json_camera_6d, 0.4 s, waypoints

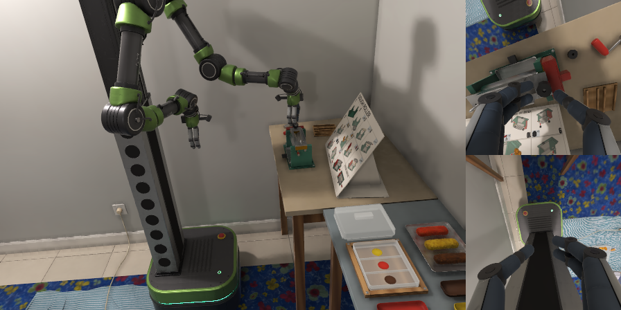R -160 -53 1528, 11 88 47, -2 47 -88, 28, tips 0 -24 146, 12 22 147, -12 22 147. L 290 -160 1615, 13 87 48, 42 -49 77, 31, tips 0 25 145, 12 -24 147, -12 -24 147. Base. Camera 1659, -12 -86 -50
{"right": {"position": [-0.160, -0.053, 1.528], "rotation": [0.994, -0.089, -0.070, -0.020, 0.472, -0.881], "gripper": 0.028, "thumb": [0.000, -0.024, 0.146], "index": [0.012, 0.022, 0.147], "middle": [-0.012, 0.022, 0.147]}, "left": {"position": [0.290, -0.160, 1.615], "rotation": [-0.900, -0.099, 0.425, 0.416, -0.489, 0.766], "gripper": 0.031, "thumb": [0.000, 0.025, 0.145], "index": [0.012, -0.024, 0.147], "middle": [-0.012, -0.024, 0.147]}, "base": [0.000, 0.000, 0.000]}

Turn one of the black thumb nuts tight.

{"right": {"position": [-0.160, -0.054, 1.528], "rotation": [0.994, -0.088, -0.070, -0.020, 0.472, -0.881], "gripper": 0.029, "thumb": [0.000, -0.023, 0.146], "index": [0.012, 0.022, 0.147], "middle": [-0.012, 0.022, 0.147]}, "left": {"position": [0.290, -0.161, 1.616], "rotation": [-0.806, 0.387, -0.448, -0.576, -0.336, 0.745], "gripper": 0.031, "thumb": [0.000, 0.024, 0.145], "index": [0.012, -0.023, 0.147], "middle": [-0.012, -0.024, 0.147]}, "base": [0.000, 0.000, 0.000]}
